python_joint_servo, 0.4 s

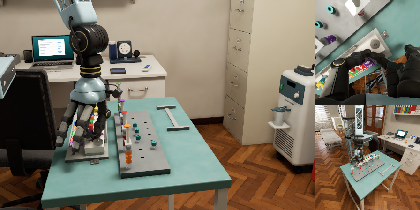R joints 31 28 -8 127 4 26 94, 447 -322 61, -4 -2 -100, -72 -69 4, 8, tips 0 -16 175, 30 107 169, 0 16 177, -30 108 169. Torso joints 524. Camera 395 -1228 466, 25 91 -34, 96 -27 -1
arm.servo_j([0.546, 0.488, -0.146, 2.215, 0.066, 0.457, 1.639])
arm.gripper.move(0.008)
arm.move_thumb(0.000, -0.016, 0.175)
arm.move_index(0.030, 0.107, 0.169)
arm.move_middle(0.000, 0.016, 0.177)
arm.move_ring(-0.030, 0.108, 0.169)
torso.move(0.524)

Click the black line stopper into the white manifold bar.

arm.servo_j([0.550, 0.522, -0.141, 2.213, 0.075, 0.428, 1.634])
arm.gripper.move(0.000)
arm.move_thumb(0.000, 0.017, 0.156)
arm.move_index(0.030, 0.096, 0.176)
arm.move_middle(0.000, -0.034, 0.144)
arm.move_ring(-0.030, 0.096, 0.176)
